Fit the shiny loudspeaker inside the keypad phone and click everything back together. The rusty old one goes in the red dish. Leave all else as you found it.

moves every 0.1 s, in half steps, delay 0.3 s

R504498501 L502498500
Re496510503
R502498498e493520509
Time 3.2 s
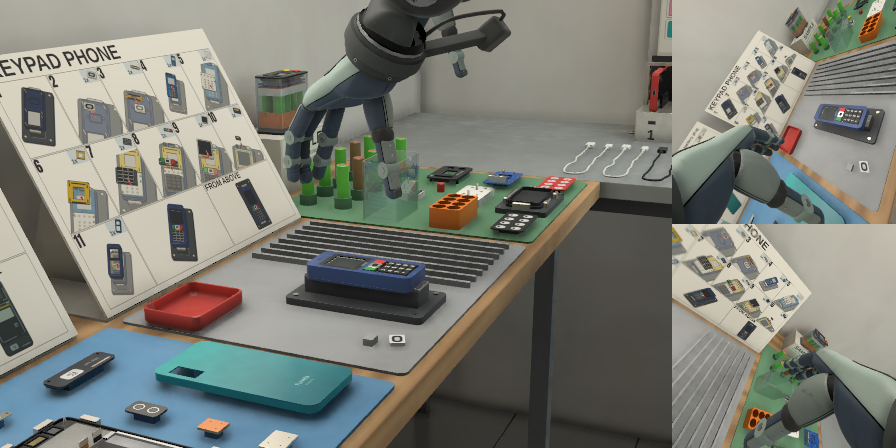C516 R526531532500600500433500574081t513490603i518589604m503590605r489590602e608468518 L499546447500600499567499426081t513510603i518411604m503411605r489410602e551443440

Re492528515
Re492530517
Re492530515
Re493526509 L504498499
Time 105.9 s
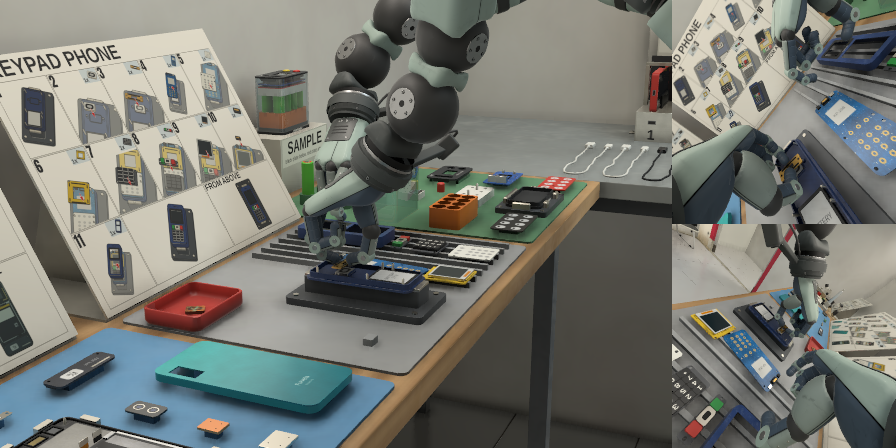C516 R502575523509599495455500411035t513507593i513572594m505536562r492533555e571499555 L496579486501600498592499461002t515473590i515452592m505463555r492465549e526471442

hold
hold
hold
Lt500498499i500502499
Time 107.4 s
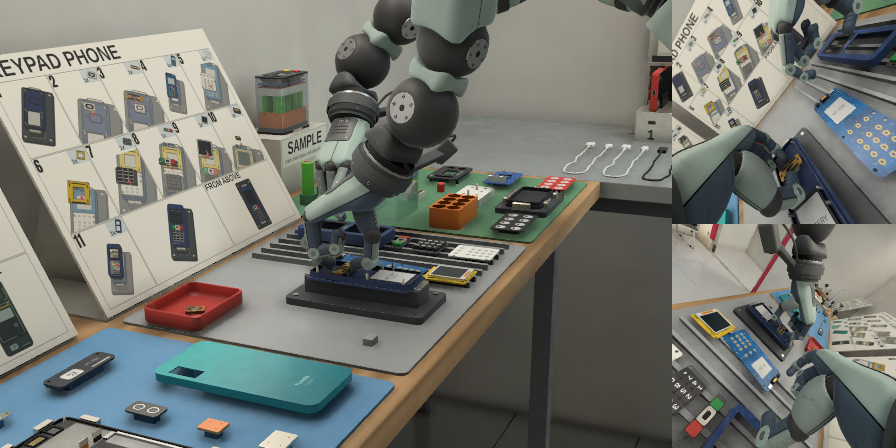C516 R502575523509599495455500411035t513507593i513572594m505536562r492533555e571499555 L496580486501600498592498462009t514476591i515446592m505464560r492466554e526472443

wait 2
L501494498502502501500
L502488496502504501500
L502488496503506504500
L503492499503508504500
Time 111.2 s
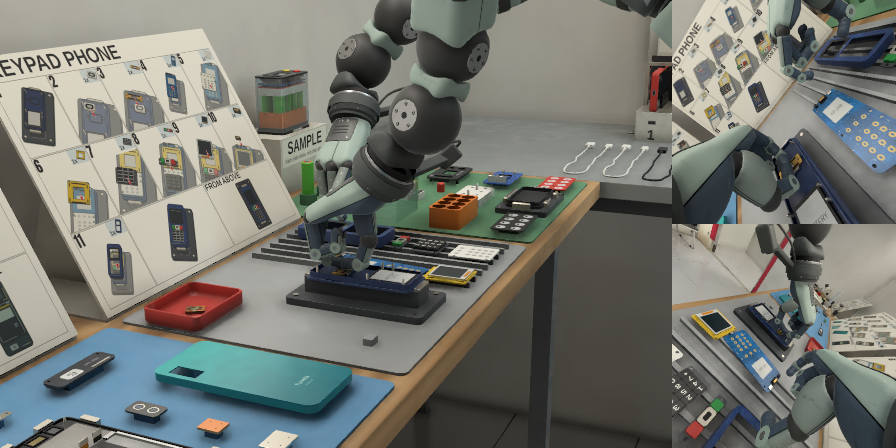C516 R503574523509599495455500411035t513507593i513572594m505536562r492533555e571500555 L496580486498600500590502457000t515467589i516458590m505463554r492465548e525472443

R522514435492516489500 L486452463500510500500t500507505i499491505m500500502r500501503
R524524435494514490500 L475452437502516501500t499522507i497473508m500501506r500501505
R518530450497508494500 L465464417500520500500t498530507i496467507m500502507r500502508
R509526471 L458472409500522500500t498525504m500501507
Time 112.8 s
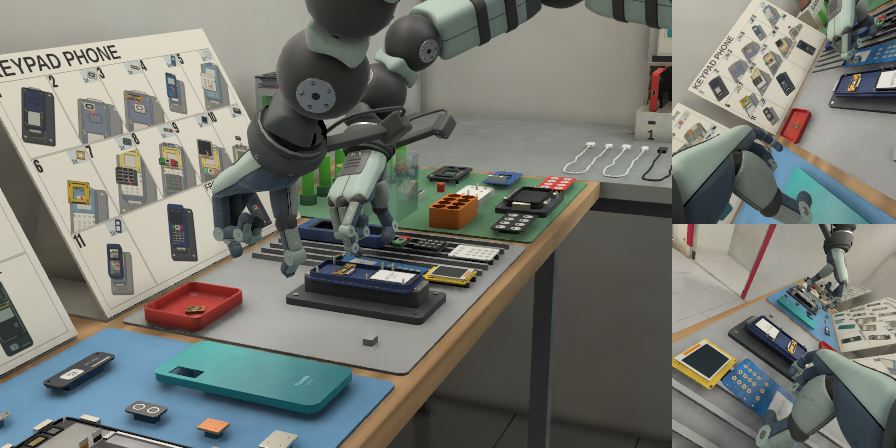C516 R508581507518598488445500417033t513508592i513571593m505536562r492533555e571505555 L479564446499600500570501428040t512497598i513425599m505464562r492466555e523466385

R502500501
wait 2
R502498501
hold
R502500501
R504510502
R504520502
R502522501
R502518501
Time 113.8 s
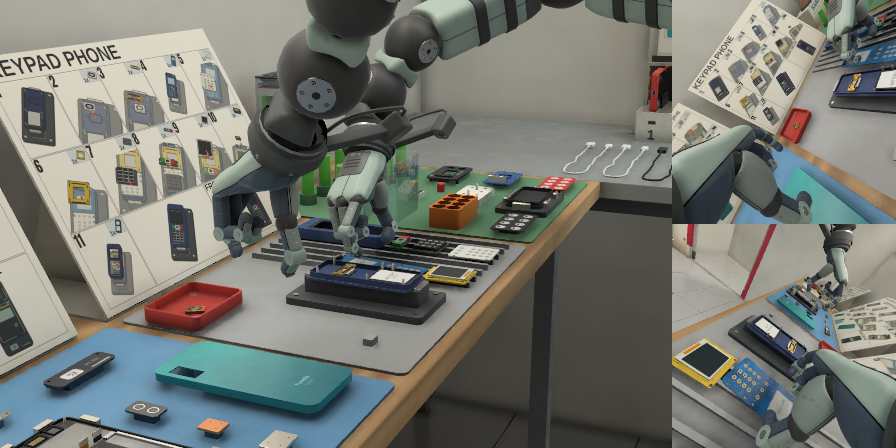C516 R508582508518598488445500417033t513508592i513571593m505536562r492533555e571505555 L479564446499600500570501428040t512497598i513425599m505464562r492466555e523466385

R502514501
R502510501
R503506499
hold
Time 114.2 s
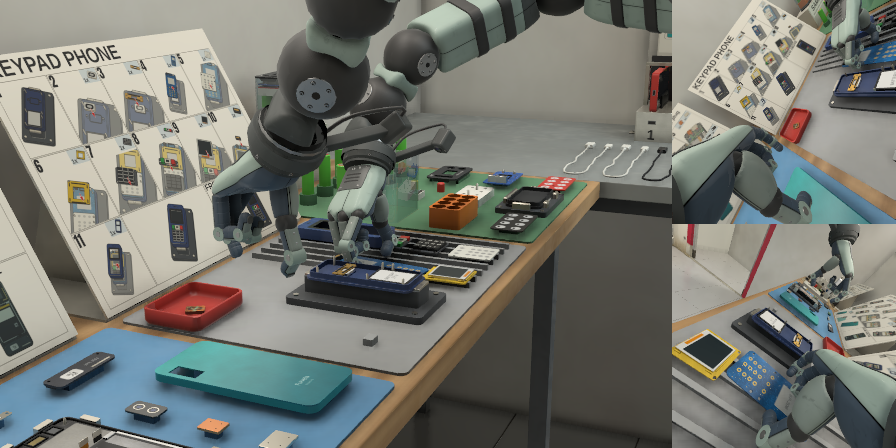C516 R507586508518598488445500417033t513508592i513571593m505536562r492533555e570507555 L479564446499600500570501428040t512497598i513425599m505464562r492466555e523466385

hold
Rt500502499i500498499
Rt500505499i500495499
R502498501500500500500t500505499
R502498501
hold
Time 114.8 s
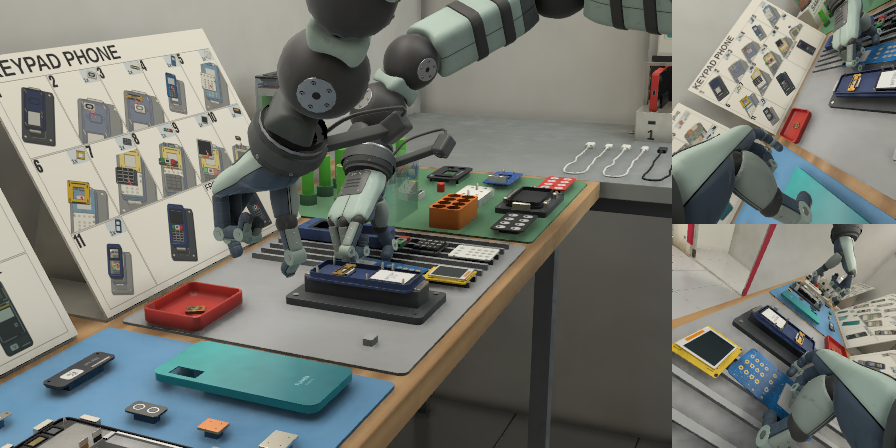C516 R508587508518598488445500417032t513509591i513570592m505536562r492533555e570508555 L479564446499600500570501428040t512497598i513425599m505464562r492466555e523466385

Rt500503500i500497499m500500498r500501498
Rm500500497r500500497
Rt500503500
Rt500504500m500500497r500500498
Rm500500497r500501498
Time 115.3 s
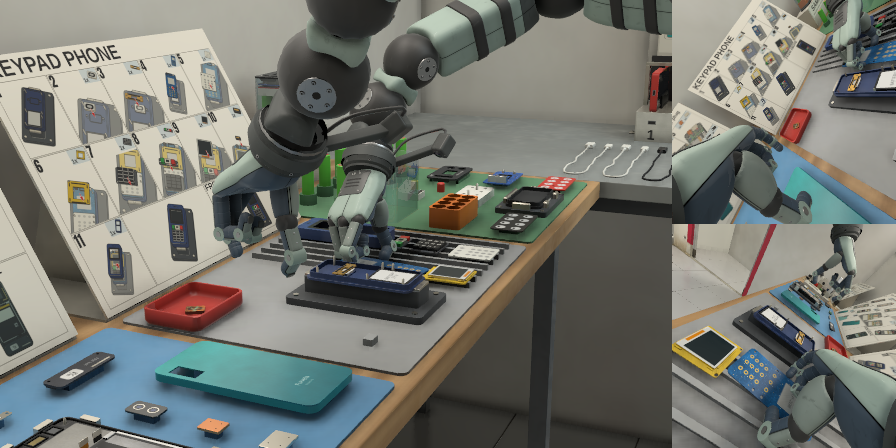C516 R508587508518598488445500417027t513512591i513567591m505537562r492534554e570508555 L479564446499600500570501428040t512497598i513425599m505464562r492466555e523466385

hold
R503498499r500501498
R503492499
R501480498
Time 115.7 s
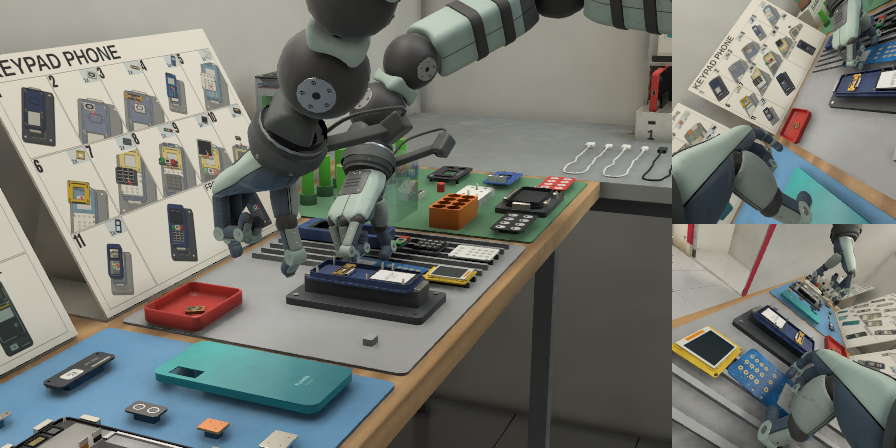C516 R507587508518598488445500417027t513512591i513567591m505537558r492534552e570508555 L479564446499600500570501428040t512497598i513425599m505464562r492466555e523466385

R501460494
R501448482
R497454460500494500500
R491470436500490500500e472496471
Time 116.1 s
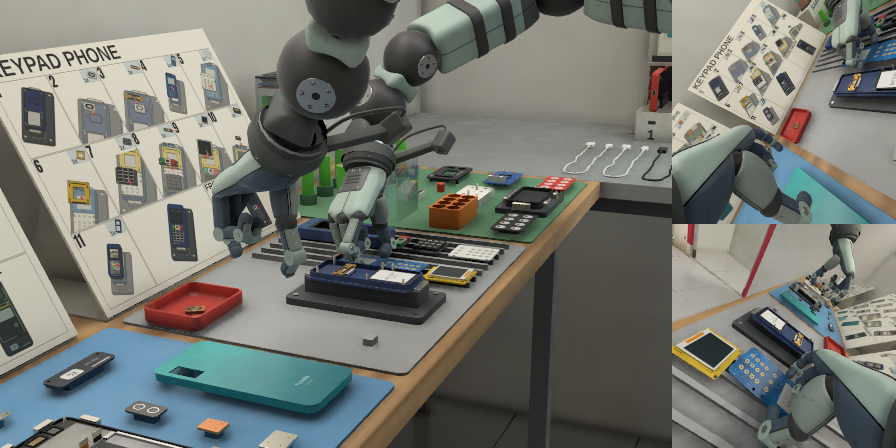C516 R507584508518598488445500417026t513513591i513567591m505537557r492535550e570505555 L479564446499600500570501428040t512497598i513425599m505464562r492466555e523466385

R487486423500488500500
R488498421500488500500
R491500433500490500500
R494500451499492502500
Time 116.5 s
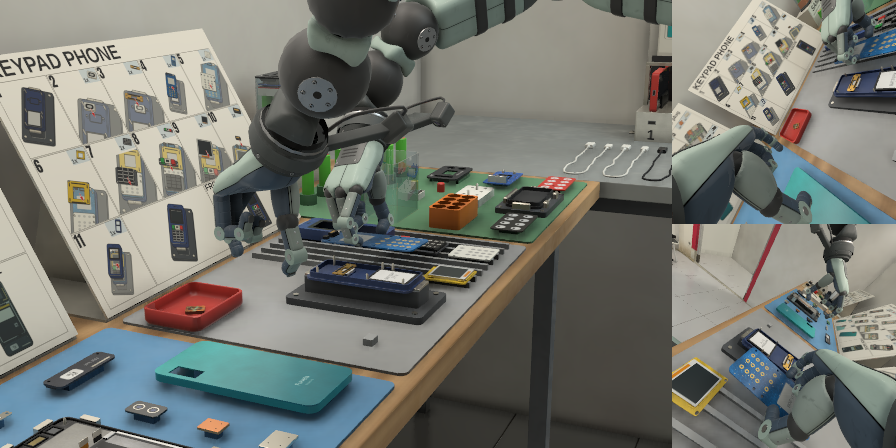C516 R506576498519598489449500414026t513513591i513567591m505537557r492535550e566503550 L479564446499600500570501428040t512497598i513425599m505464562r492466555e523466385

R498500474
hold
hold
L502498501
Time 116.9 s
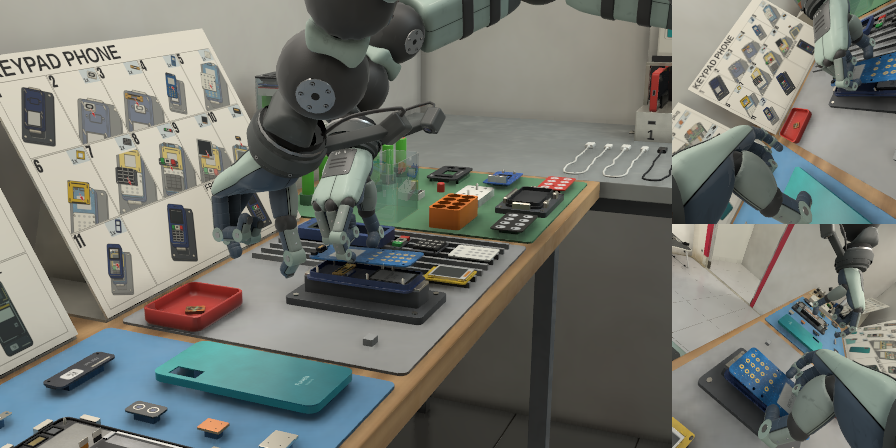C516 R504576485519598490455500411026t513513591i513567591m505537557r492535550e561503543 L479564446499600500570501428040t512497598i513425599m505464562r492466555e523466385

hold
hold
hold
R504502505503500504500t501504499i501495499m500501499
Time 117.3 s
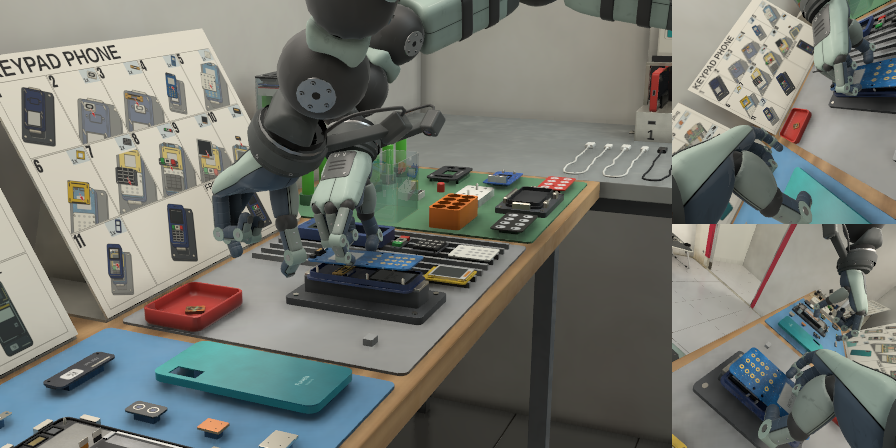C516 R504577484519598490455499411025t513513591i513567591m505537557r492535550e561503543 L479564446499600500570501428040t512497598i513425599m505464562r492466555e523466385

R504506505503502506500m500500498r500501498
R504506505
Rt500505499i501495499m500500498
Rm500500498r500500499
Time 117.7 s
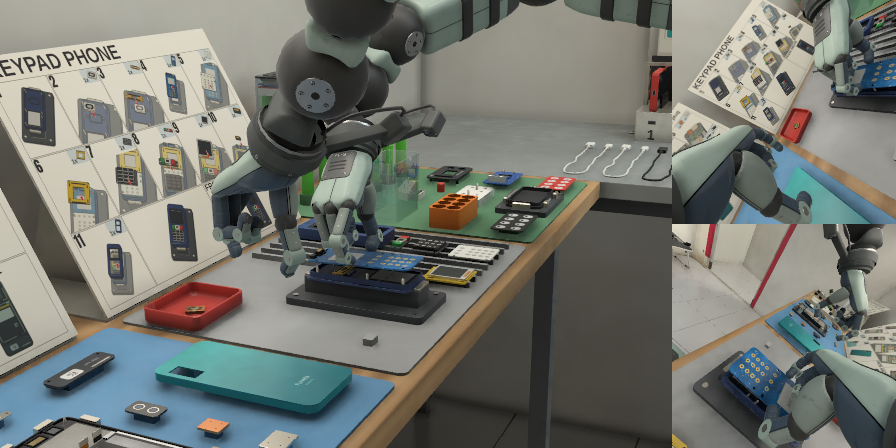C516 R504577485517598491455500411025t513514591i513566591m505537557r492535550e561503544 L479564446499600500570501428040t512497598i513425599m505464562r492466555e523466385

Rr500500499
hold
Rm500501499
hold
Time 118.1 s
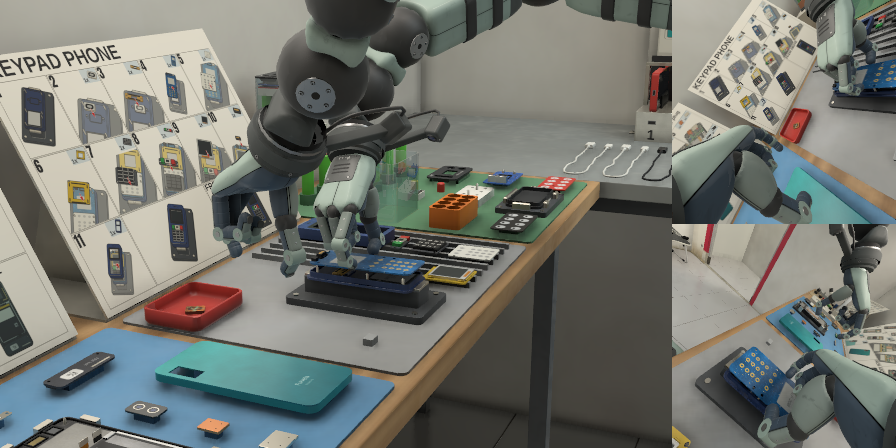C516 R504578485516598491454500411025t513514591i514566592m505537554r492536548e561503544 L479564446499600500570501428040t512497598i513425599m505464562r492466555e523466385

hold
R502498501501500503500
R500500500502500505500
R502504501
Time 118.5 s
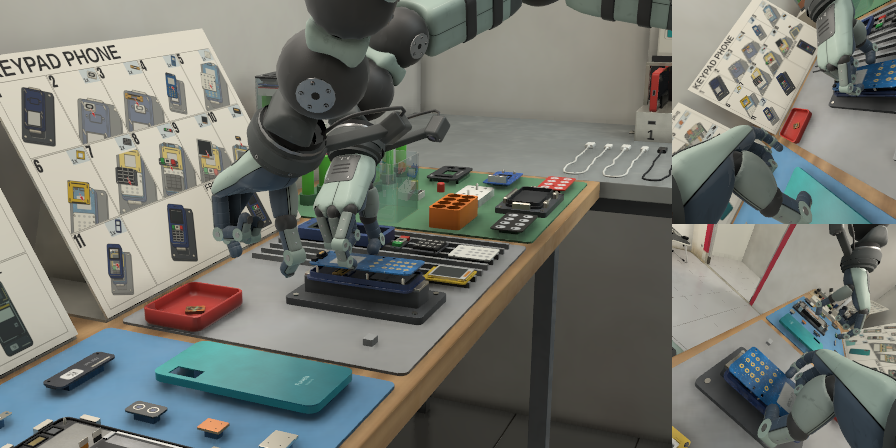C516 R504578485516598491454500411026t513514591i514566592m505538553r492536547e561503544 L479564446499600500570501428040t512497598i513425599m505464562r492466555e523466385

R502508501
R502508501
R502508501
hold
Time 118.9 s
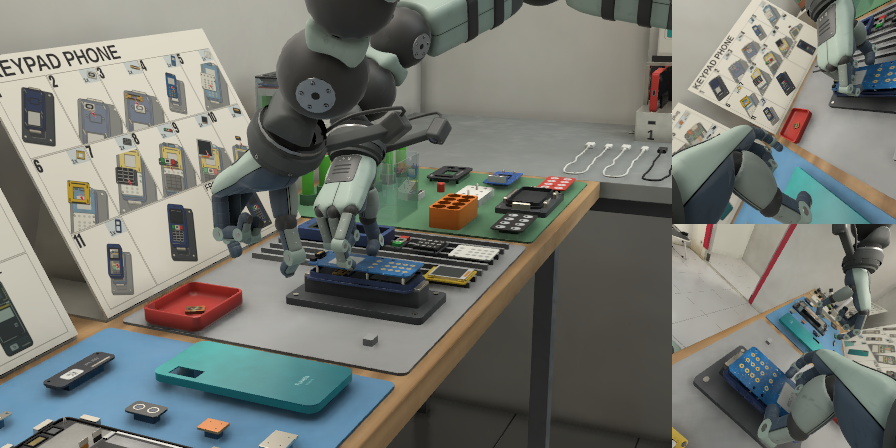C516 R504579485514599492454499411026t513514591i514566592m505538553r492536547e562503545 L479564446499600500570501428040t512497598i513425599m505464562r492466555e523466385

hold
Rt500502500i500497500m500499502r500500501
Rt500497501i499501501m500500505r500498505
Rt500494502i499505502m500499508r500498506
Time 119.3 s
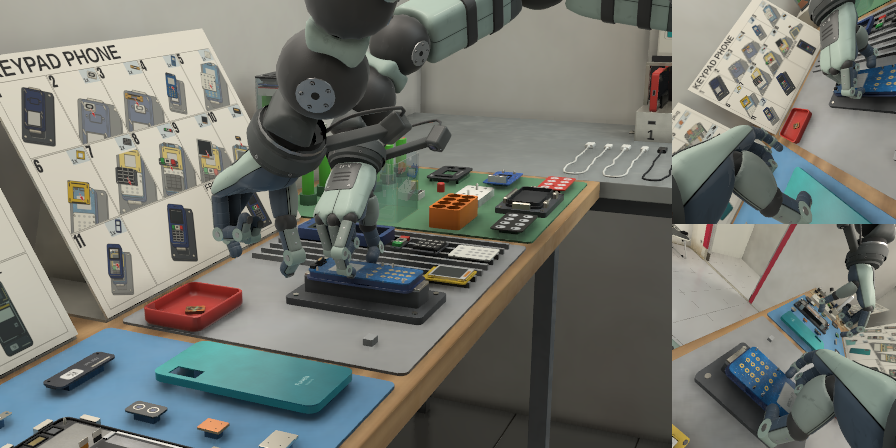C516 R503580485514599492454499411026t513514591i514566592m505538553r492536547e561504544 L479564446499600500570501428040t512497598i513425599m505464562r492466555e523466385

Rt500493502m500500507r500499505
Rt499495501i499506502r500500504
Ri500502500m500500502r500500503
hold
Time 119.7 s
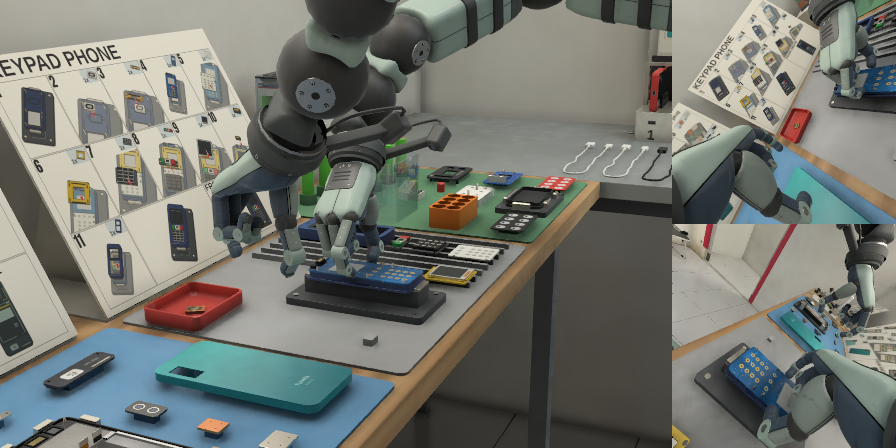C516 R503580485514599492454499411030t513510592i513569593m505537559r492534552e561504544 L479564446499600500570501428040t512497598i513425599m505464562r492466555e523466385

hold
R504488502
R507478504t500501499i500498498
R524476515t500503499i500497500
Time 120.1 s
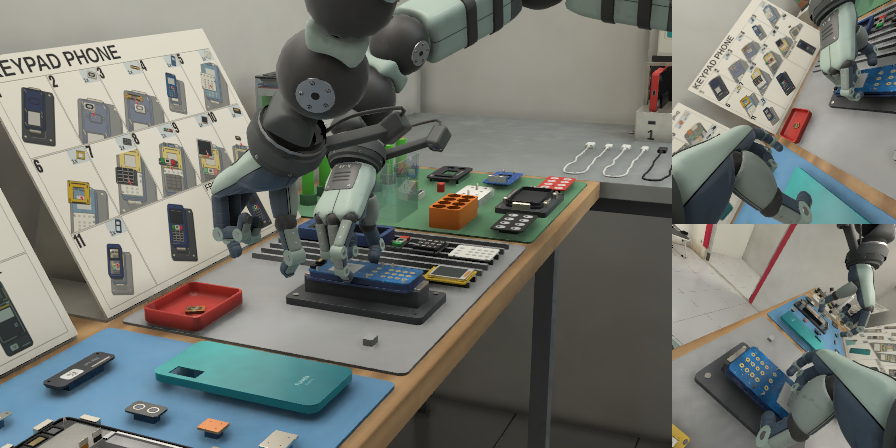C516 R503580485514599492454499411035t513507593i513572593m505537562r492534555e561504545 L479564446499600500570501428040t512497598i513425599m505464562r492466555e523466385

R546482525499498497500t500505499i500496500m500500498r500500498
R567490536497498496500t500501500i500499500m500500501r500499500
R580500541497498494500t500500499i500500498m500500501r500499500e554500556
R580512541498498495500r500500501
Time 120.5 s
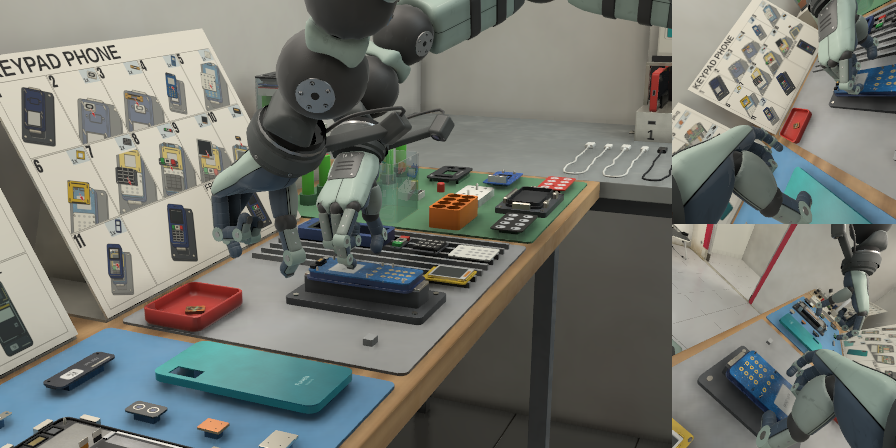C516 R506576487514599492454499411032t513508592i513570593m505537562r492534556e565501549 L479564446499600500570501428040t512497598i513425599m505464562r492466555e523466385

R574520536498498495500i500501499
R554522527
R534520516499498497500
R517512507
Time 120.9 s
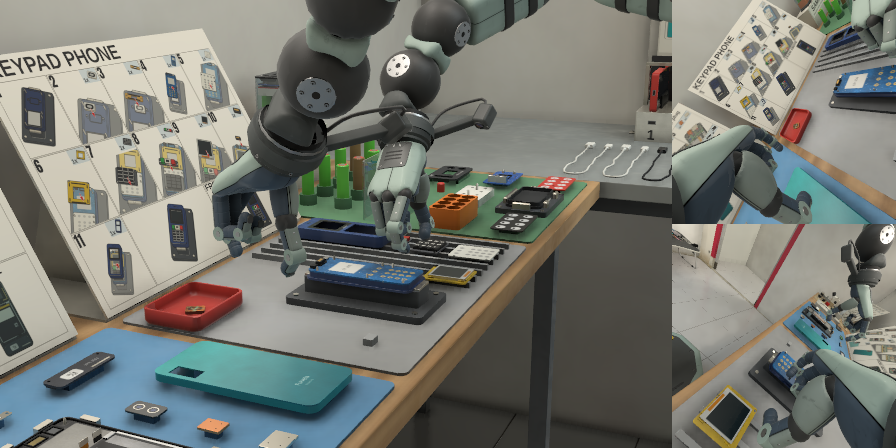C516 R522578496518598491456499410031t513510591i513569591m505537563r492533555e576501559 L479564446499600500570501428040t512497598i513425599m505464562r492466555e523466385

R506504501
R502500501
hold
hold
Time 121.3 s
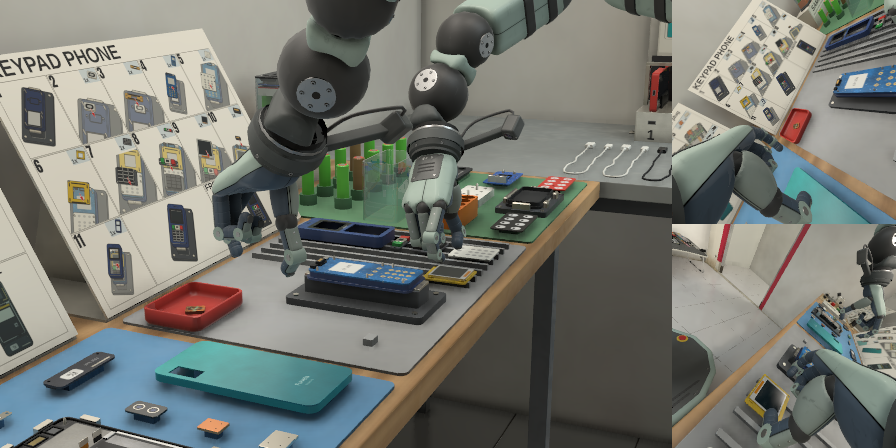C516 R529581499519598490457500410031t513509591i513570591m505537563r492534556e579502562 L479564446499600500570501428040t512497598i513425599m505464562r492466555e523466385

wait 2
R501512498
R501522498
R503526499
R503522499
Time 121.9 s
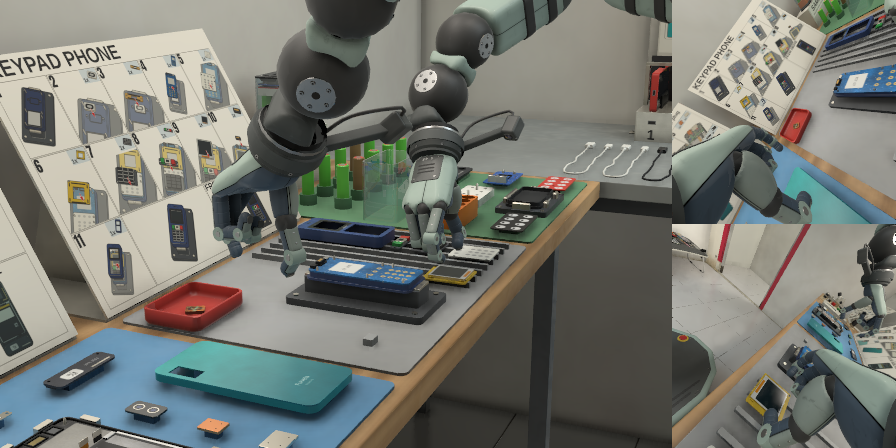C516 R529582499519598490457500410031t513509591i513570591m505537563r492534556e579503562 L479564446499600500570501428040t512497598i513425599m505464562r492466555e523466385

R503516499500502500500
R502512501
hold
hold
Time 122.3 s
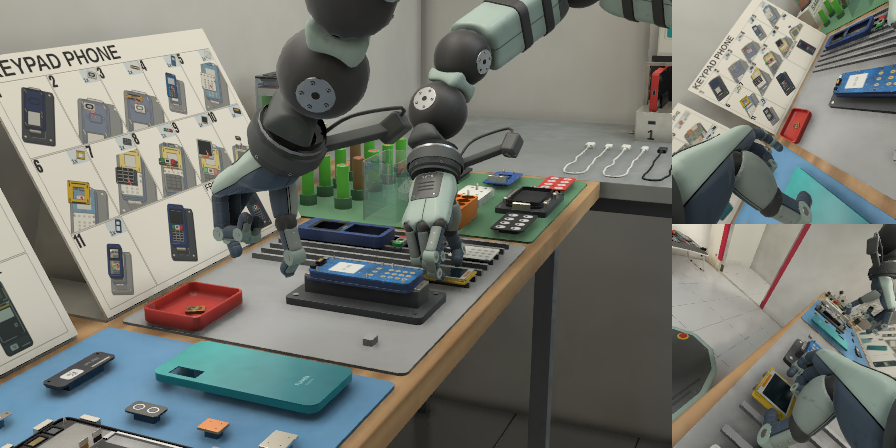C516 R529587499519598490456500410031t513509591i513570591m505537563r492534556e578505561 L479564446499600500570501428040t512497598i513425599m505464562r492466555e523466385

Rt500503499i500497500
Rt500504499i500495500
Rt500505500
Rt500505500i501495500
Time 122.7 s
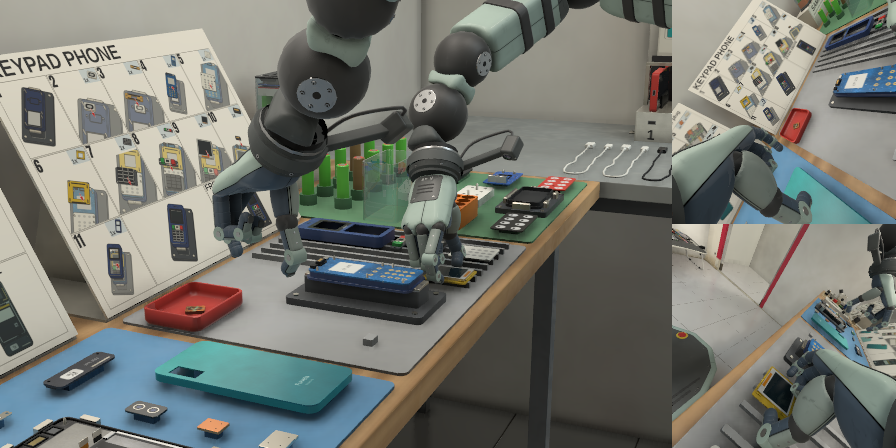C516 R528587499519598491456500410031t513510591i513569591m505537563r492534556e577505561 L479564446499600500570501428040t512497598i513425599m505464562r492466555e523466385

Rt500501500i500499500
Rt499502500i500497500m500500498r500500499
Rm500500497r500500497
hold
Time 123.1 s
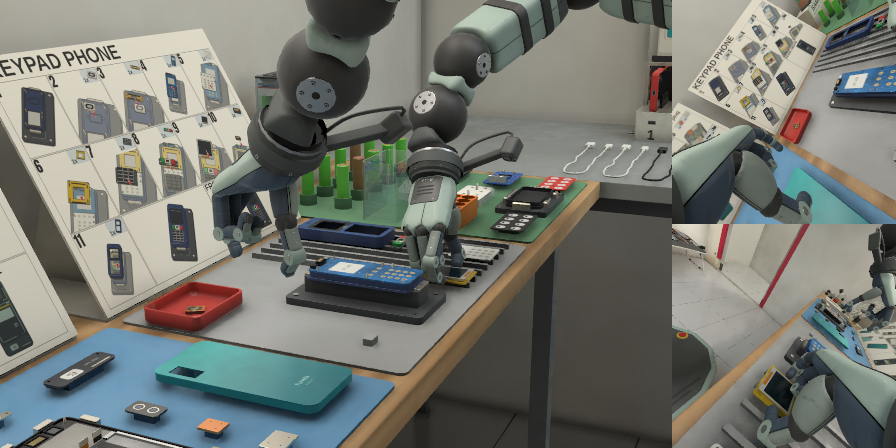C516 R528587499519598490456500410026t514512591i513566591m505537563r492534556e577505561 L479564446499600500570501428040t512497598i513425599m505464562r492466555e523466385

Rm500500497
Rt500502500m500500497r500500498
hold
R503498499t500504499i501496499m500500498r500500498
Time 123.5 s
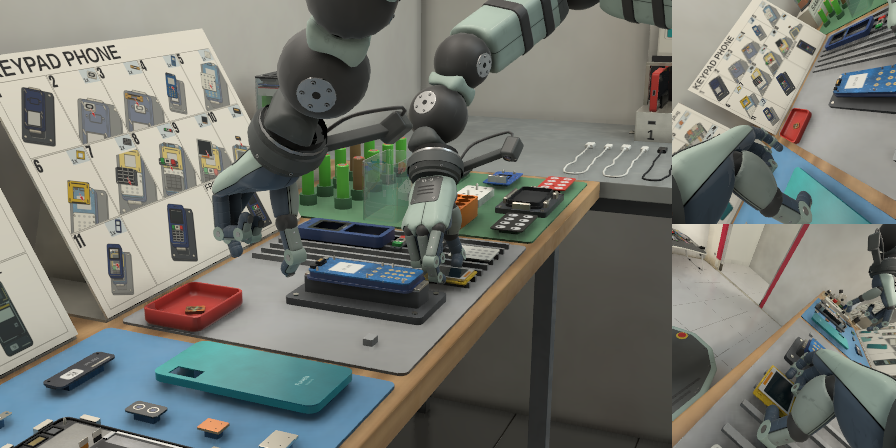C516 R529587499519598490456500410026t513512590i513565591m505537560r492534553e577506561 L479564446499600500570501428040t512497598i513425599m505464562r492466555e523466385

R503490499m500500498r500501498
R498476499i501495499
R491456495t500504500
R476452489m500501498r500501498
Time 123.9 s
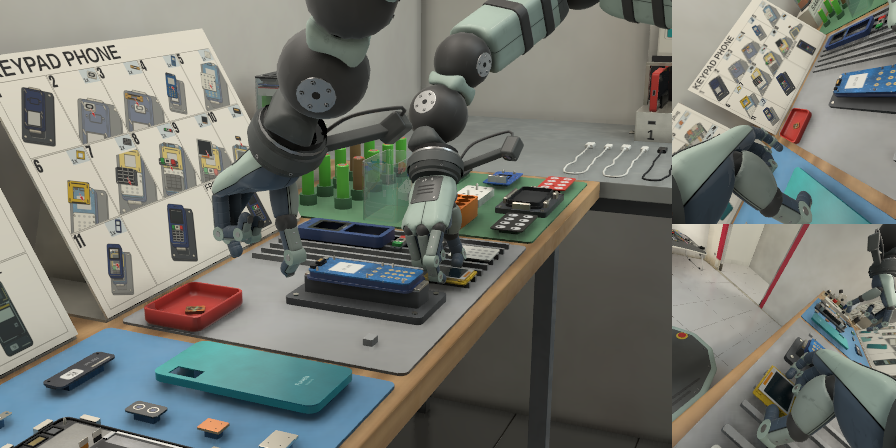C516 R529587499520598490456500410025t514513590i513565591m505537557r492534551e578505561 L479564446499600500570501428040t512497598i513425599m505464562r492466555e523466385

R456462481t500504499e470490475
R437476473t500503499i500496499e453502461
R428492470t500502499i500497499m500500501
R424500468m500499502r500500501
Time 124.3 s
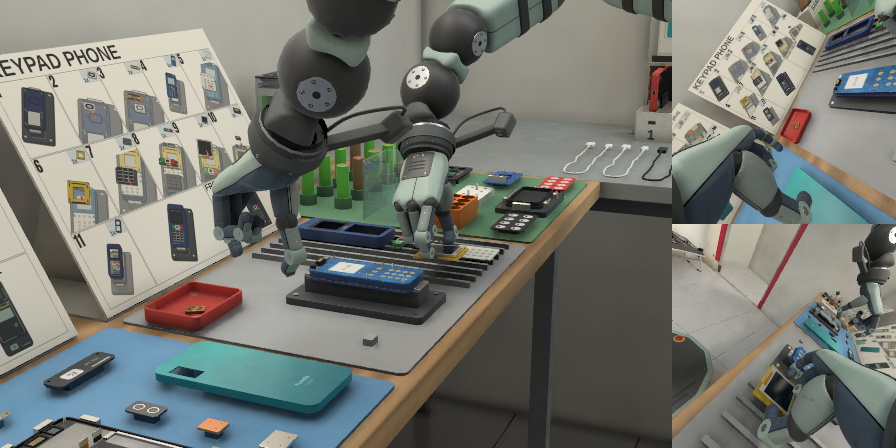C516 R523578496519598490456500410025t513513591i514565591m505538555r492535549e575501558 L479564446499600500570501428040t512497598i513425599m505464562r492466555e523466385

R426500469502502501500r500499502
R436500472t500503499
R452500479i501496499
R470500488500500500500m500500499r500500499
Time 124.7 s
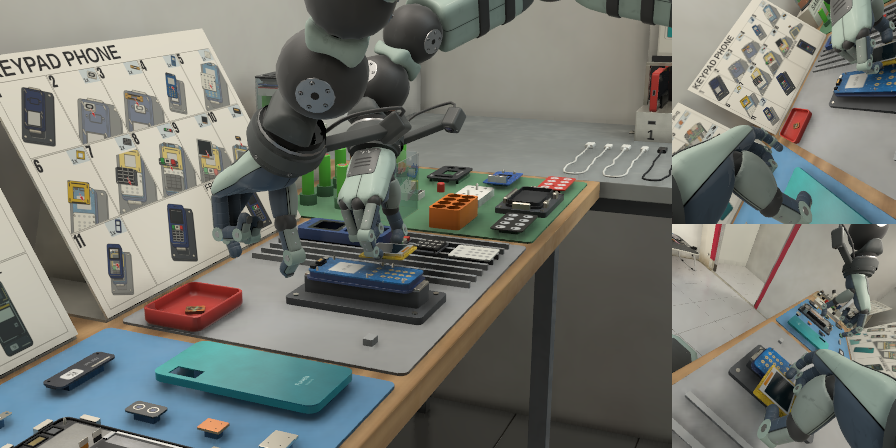C516 R507577490520598491455500410025t514513591i513565591m505537556r492535549e563502547 L479564446499600500570501428040t512497598i513425599m505464562r492466555e523466385

Ri501497499
Rt500502499i500497499m500500501r500501500
Rr500500501
Rt500502500
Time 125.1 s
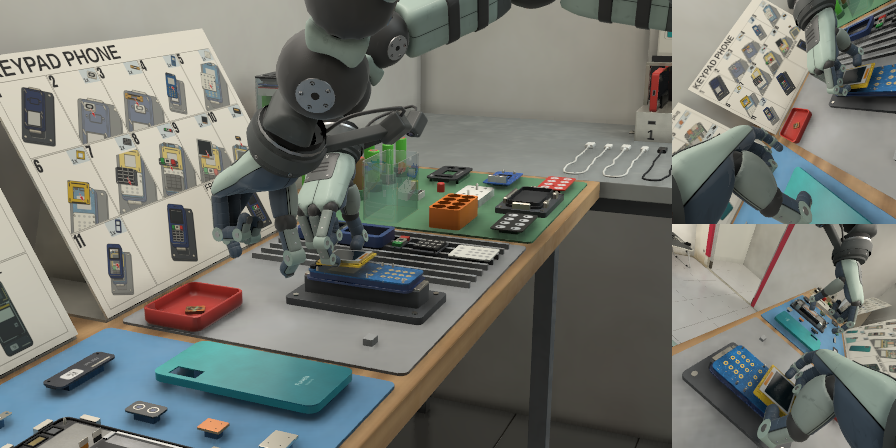C516 R499577487520598491455501411025t514513591i514565591m505537555r492535549e558504540 L479564446499600500570501428040t512497598i513425599m505464562r492466555e523466385

hold
Ri501496499
Rt500503499i501496499m500500499
Rr500500499
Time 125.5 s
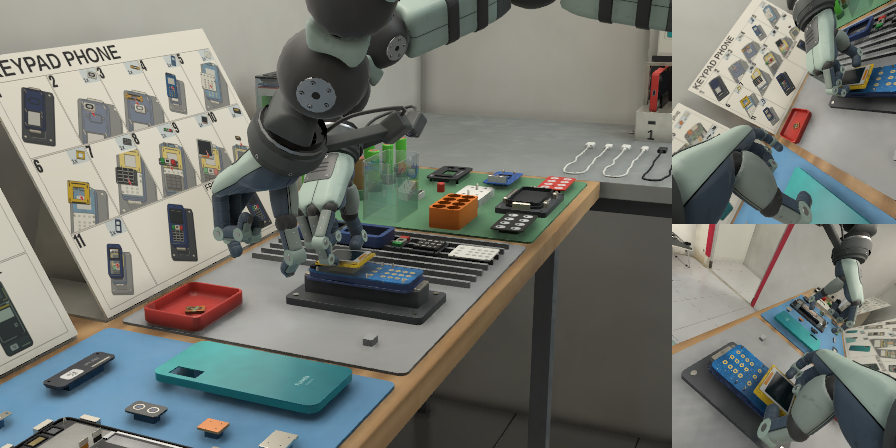C516 R499577487520598491455501411025t514513591i513565591m505537557r492535550e558504540 L479564446499600500570501428040t512497598i513425599m505464562r492466555e523466385

Rt500502499i500497499
Ri500497500r499500500
R503500499501500503500m500500501r500500501
R504502500502502505500
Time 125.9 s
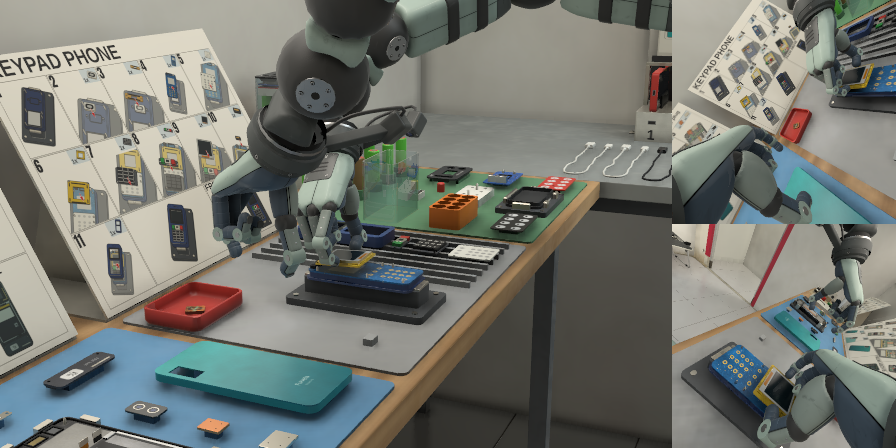C516 R499577487520598491455501411025t514513591i514565591m505537556r492535550e558504540 L479564446499600500570501428040t512497598i513425599m505464562r492466555e523466385

R506500501501502507500
hold
R502500501
R502506501
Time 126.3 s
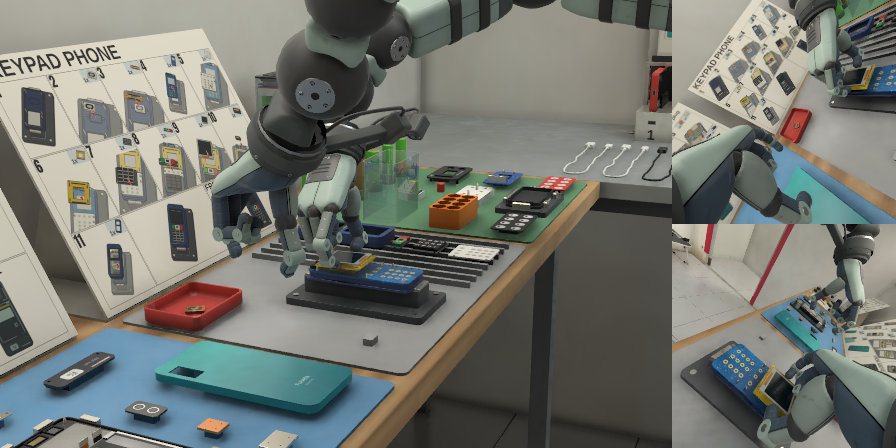C516 R499578487517598491454500411025t514513591i513565592m505537557r492535550e559504541 L479564446499600500570501428040t512497598i513425599m505464562r492466555e523466385

R502510501
R502508501
R503504499t500503500
R503504499i500498500
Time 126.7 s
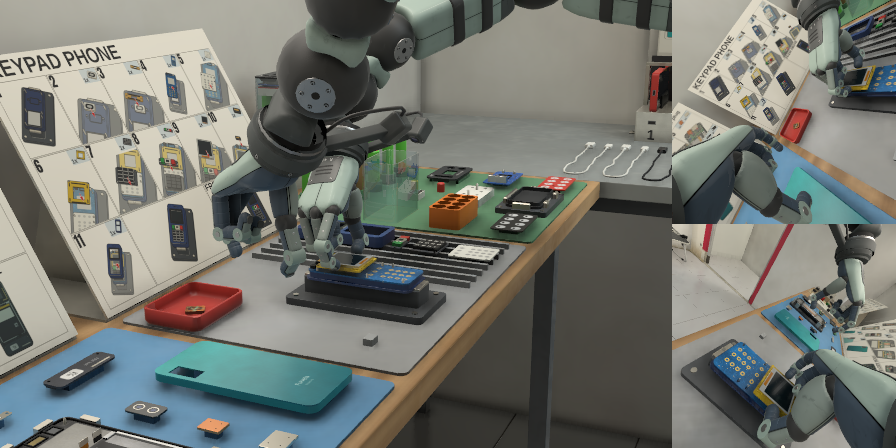C516 R499579487516598491454500411024t514513590i514564591m505537557r492535550e559504542 L479564446499600500570501428040t512497598i513425599m505464562r492466555e523466385

Rt500502500i500499500m500500501r500500501
Rt499500500i499502501m500500503r500499502
Rt497497500i499506501m500500505r500499504
Rt498496500i499507501r500499504
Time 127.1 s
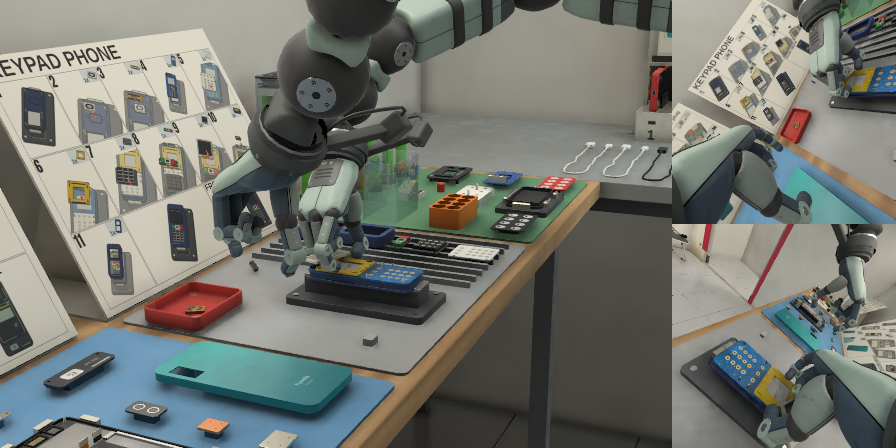C516 R499579487516598491454499411024t514514591i514563591m505537557r492535551e559505542 L479564446499600500570501428040t512497598i513425599m505464562r492466555e523466385

Rt499496500i499508501m500500503
Ri499507501
Rt501499500i499507501
Ri500501500
